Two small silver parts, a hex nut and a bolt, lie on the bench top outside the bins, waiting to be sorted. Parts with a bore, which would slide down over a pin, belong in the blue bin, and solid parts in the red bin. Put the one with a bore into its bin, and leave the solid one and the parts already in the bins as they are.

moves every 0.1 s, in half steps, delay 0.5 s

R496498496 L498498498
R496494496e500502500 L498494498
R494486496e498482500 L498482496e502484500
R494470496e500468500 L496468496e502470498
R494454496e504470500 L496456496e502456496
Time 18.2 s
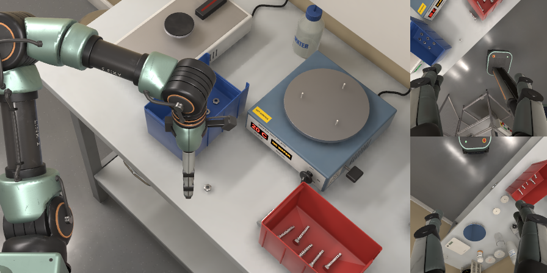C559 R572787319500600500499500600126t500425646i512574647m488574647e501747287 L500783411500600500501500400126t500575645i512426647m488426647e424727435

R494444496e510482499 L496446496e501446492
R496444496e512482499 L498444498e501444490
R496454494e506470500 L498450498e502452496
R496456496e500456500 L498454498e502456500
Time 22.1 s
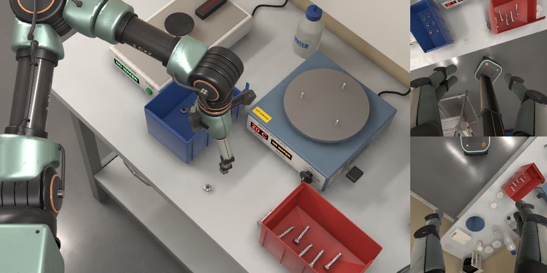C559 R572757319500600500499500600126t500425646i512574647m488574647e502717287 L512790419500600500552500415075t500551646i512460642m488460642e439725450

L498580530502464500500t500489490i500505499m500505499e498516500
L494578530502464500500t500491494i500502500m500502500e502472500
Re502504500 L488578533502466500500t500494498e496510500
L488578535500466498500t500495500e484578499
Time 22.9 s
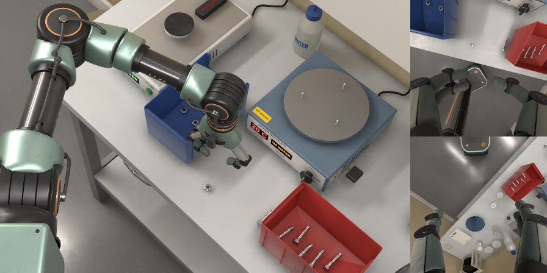C559 R572757320500600500499500600126t500425646i512574647m488574647e502718287 L515824432500600500587501452034t500528629i512477630m488477630e440750453

L479582514502484500500
L484582507502490498500
L494582502
L498578498
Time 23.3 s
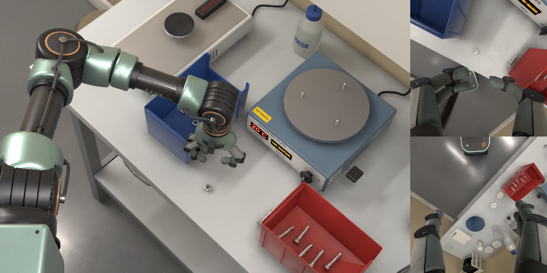C559 R572757320500600500499500600126t500425646i512574647m488574647e502717287 L513844440500600499597500476029t500524629i512478631m488478631e435773449

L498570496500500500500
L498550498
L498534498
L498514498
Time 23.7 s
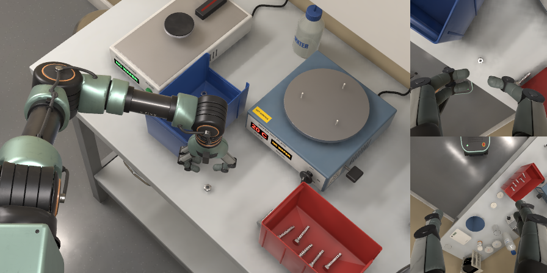C559 R572757319500600500499500600126t500425646i512574647m488574647e502717287 L510863443500600500599500487029t500523629i512478631m488478631e432790442

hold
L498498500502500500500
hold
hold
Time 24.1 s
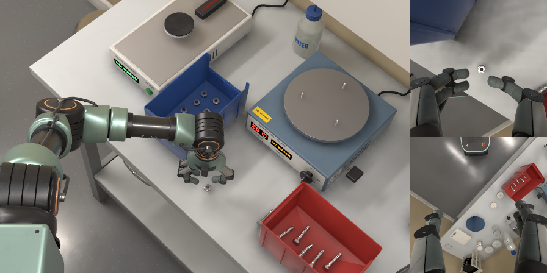C559 R572757320500600500499500600126t500425646i512574647m488574647e502717287 L510877443500600499599500487029t500523629i512478631m488478631e433800434

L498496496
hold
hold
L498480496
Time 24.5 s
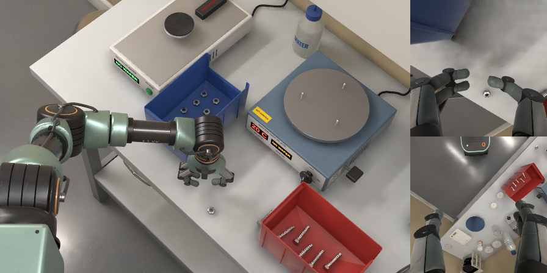C559 R572757319500600500499500600126t500425646i512574647m488574647e502717287 L510878443500600500599500487029t500523629i512478631m488478631e433801433

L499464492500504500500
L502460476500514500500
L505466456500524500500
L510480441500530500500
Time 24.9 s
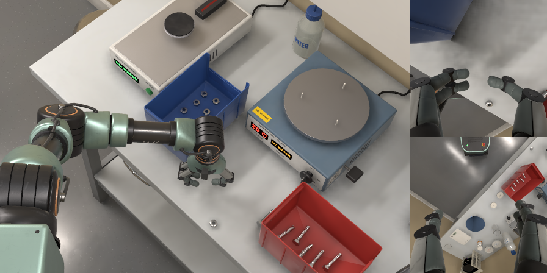C559 R572757319500600500499500600126t500425646i512574647m488574647e502717287 L510878443500600500599500487029t500523629i512478631m488478631e433801433

L511494433500534500500
L510512441500530500500
L507526453500524500500
L502532472500514500500
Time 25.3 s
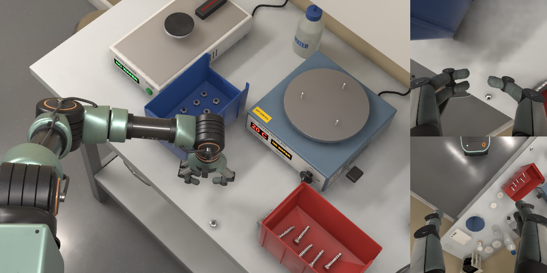C559 R572757320500600500499500600126t500425646i512574647m488574647e502717287 L511872439500600500598500480029t500523629i512478631m488478631e432799435

L499528488500506500500
L498516496
L498504498
hold
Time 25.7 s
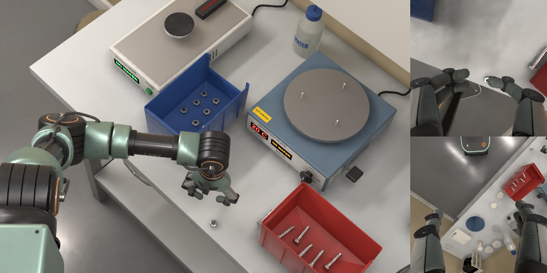C559 R572757319500600500499500600126t500425646i512574647m488574647e502717287 L514873427500600500591500458029t500523629i512478631m488478631e434808426

hold
hold
hold
L498496498
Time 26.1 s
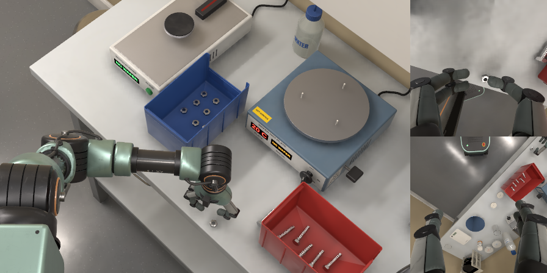C559 R572757320500600500499500600126t500425646i512574647m488574647e502717287 L514878425500600500589500454029t500523629i512478631m488478631e434811423

L496494498
hold
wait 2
L501500482
L502502466
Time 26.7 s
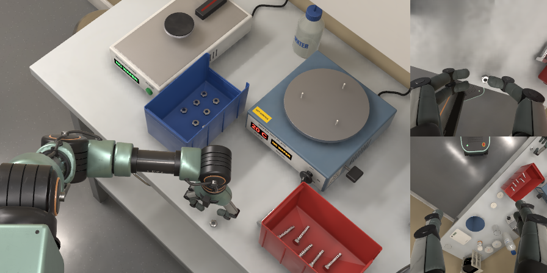C559 R572757319500600500499500600126t500425646i512574647m488574647e502717287 L514878424500600500589500454029t500523629i512478631m488478631e434811423

L501504462
L500502466
L499500480
hold
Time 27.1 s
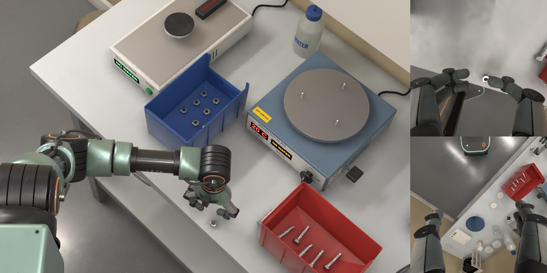C559 R572757320500600500499500600126t500425646i512574647m488574647e502717287 L514878423500600500589500454029t500523629i512478631m488478631e434812422

hold
hold
L498498498
L498500498500502500500
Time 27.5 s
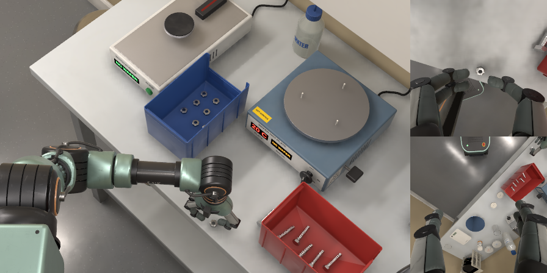C559 R572757319500600500499500600126t500425646i512574647m488574647e502717287 L514879417500600500589500454029t500523629i512478631m488478631e435815417

L498506498500508500500
L498512498500512500500
L498518500500516500500
L498520500500514500500
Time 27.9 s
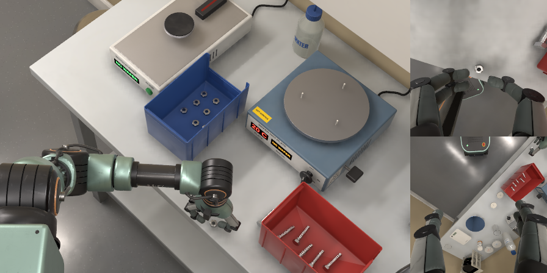C559 R572757320500600500499500600126t500425646i512574647m488574647e502718287 L515879417500600500589500454029t500523629i512478631m488478631e435815417

L498524498500508500500
L500524498500504500500
L498522498
L498514496
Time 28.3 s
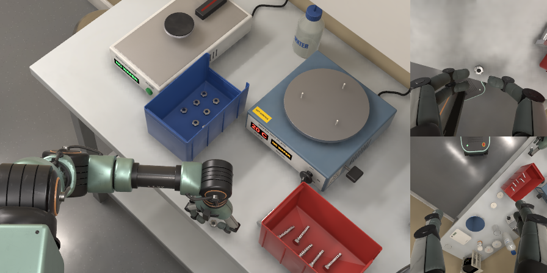C559 R572757319500600500499500600126t500425646i512574647m488574647e502717287 L515881417500600500586500448029t500523629i512478631m488478631e435816416

Lt500497501i500504501m500504501
L498512498m500504501
Lt500497501i500504501m500504501
Lt500497501i500504501m500504501
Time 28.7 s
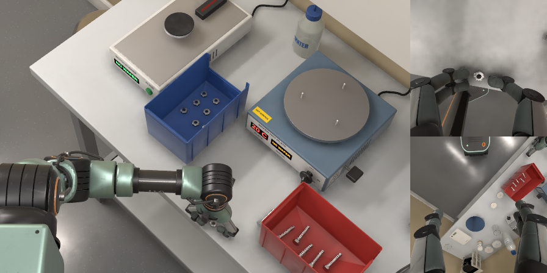C559 R572757319500600500499500600126t500425646i512574647m488574647e502717287 L515886417499600500582500443028t500523629i512478630m488478630e436817413

Li500504501m500504501
Lt500497501i500504501m500504501
Lt500497501i500504501m500504501
Lt500497501i500504501m500504501
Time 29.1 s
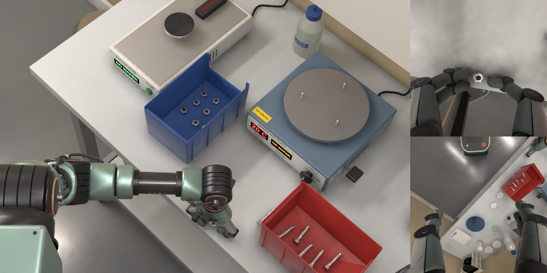C559 R572757319500600500499500600126t500425646i512574647m488574647e502718287 L515887417500600500582500443024t500521629i512481630m488481630e436818413

Lt500497501i500504501m500504501
Lt500497501i500504501m500504501
Lt500502501i500499501m500504501
Lm500504501
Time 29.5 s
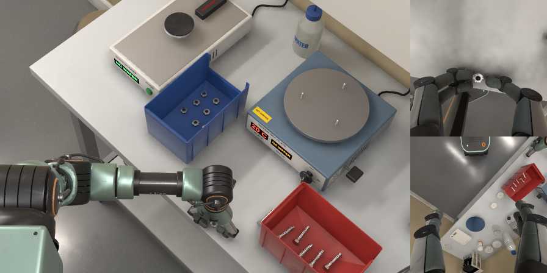C559 R572757319500600500499500600126t500425646i512574647m488574647e502718287 L515887417500600500582500443017t500519628i512484629m488484629e436818413

Lm500504501
hold
L496510498m500503502
Lm500503502
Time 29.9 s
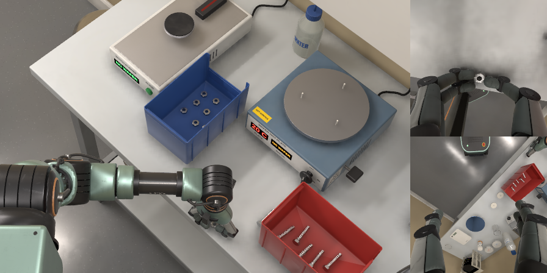C559 R572757319500600500499500600126t500425646i512574647m488574647e502718287 L515887417500600500582500443011t500516629i512487630m488489630e436818413

Lt500499501i500499501m500498501
Lt500497501i500501501m500499501
Lt500497500m500498501
Lm500499501
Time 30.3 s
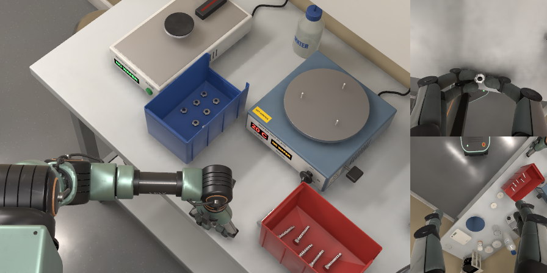C559 R572757319500600500499500600126t500425646i512574647m488574647e502718287 L515887417500600500582500443010t500517628i512488629m488493629e436818413

Lm500500501
hold
hold
L494498498
L494486500
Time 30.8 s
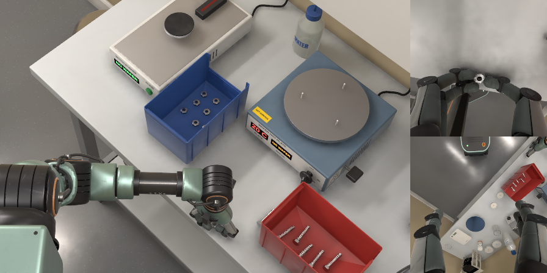C559 R572757319500600500499500600126t500425646i512574647m488574647e502718287 L515887417500600500582500443008t500516628i512487629m488494629e436818413

L498478500t500497500i500503500m500501500
L500472502
L503468512500498498500i500504498
L506462530500492500500t500497499i500505498m500501500
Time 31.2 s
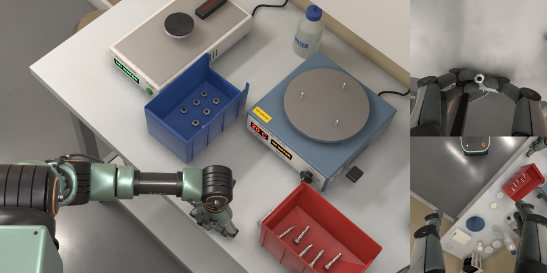C559 R572757319500600500499500600126t500425646i512574647m488574647e502718287 L515887417500600500582500443008t500516628i512487630m488494629e436818413

L510460551500484500500
L511458571500480500500m500501500
L502448580500478500500
L494436579500478500500
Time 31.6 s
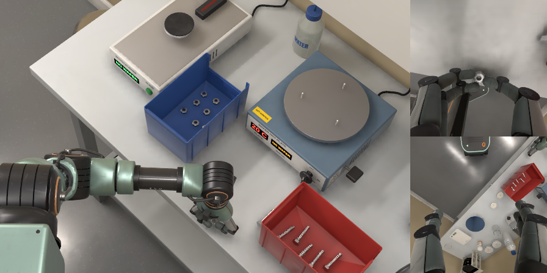C559 R572757320500600500499500600126t500425646i512574647m488574647e502717287 L515882419500600500583500444007t500515629i512487630m488495629e436815417

L485426571500478500500
L479424566500480500500
L475426568500482500500
L473436570500482500500
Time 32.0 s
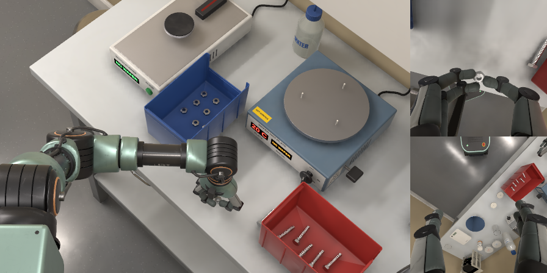C559 R572757320500600500499500600126t500425646i512574647m488574647e502717287 L517873433500600500590500456007t500515629i512487631m488495629e438806428

L470450580500480502500
L464468589498480504500
L460490589498480504500
R494500496 L458502587498482504500
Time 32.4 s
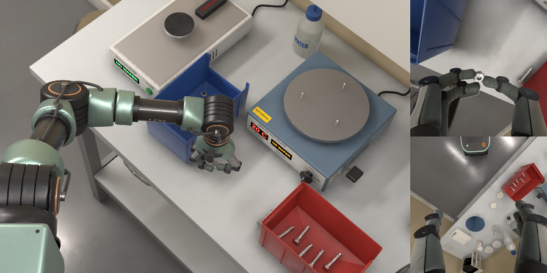C559 R572757319500600500499500600126t500425646i512574647m488574647e502717287 L513856450500600500596500471007t500515629i512488631m488496629e435785444

L459508579500484502500
L464508565500486500500
L473504544502490500500
L480502525502494500500
